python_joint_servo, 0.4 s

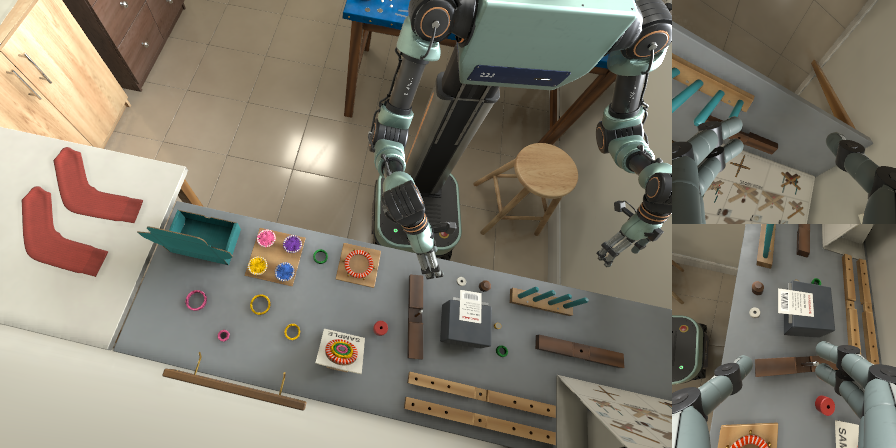R joints 20 9 107 40 -103 14, 545 -161 204, 28 50 -82, 95 -5 29, 59, tips 0 -38 146, 12 38 147, -12 38 147. L joints 8 25 122 18 -108 -59, 484 346 183, 33 13 -93, -36 93 0, 79, tips 0 49 145, 12 -47 147, -12 -47 147. Torso joints 825. Base. Camera 846 -424 1131, -38 1 -92, -6 100 3
right.servo_j([0.341, 0.162, 1.863, 0.705, -1.804, 0.252])
right.gripper.move(0.059)
right.move_thumb(0.000, -0.038, 0.146)
right.move_index(0.012, 0.038, 0.147)
right.move_middle(-0.012, 0.038, 0.147)
left.servo_j([0.133, 0.436, 2.121, 0.312, -1.886, -1.032])
left.gripper.move(0.079)
left.move_thumb(0.000, 0.049, 0.145)
left.move_index(0.012, -0.047, 0.147)
left.move_middle(-0.012, -0.047, 0.147)
torso.move(0.825)
base.move(0.000, 0.000, 0.000)

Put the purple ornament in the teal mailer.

right.servo_j([0.339, 0.169, 1.863, 0.714, -1.800, 0.254])
right.gripper.move(0.060)
right.move_thumb(0.000, -0.039, 0.146)
left.servo_j([0.135, 0.426, 2.124, 0.300, -1.893, -1.038])
left.move_index(0.012, -0.048, 0.147)
left.move_middle(-0.012, -0.048, 0.147)
base.move(0.001, -0.078, -0.058)
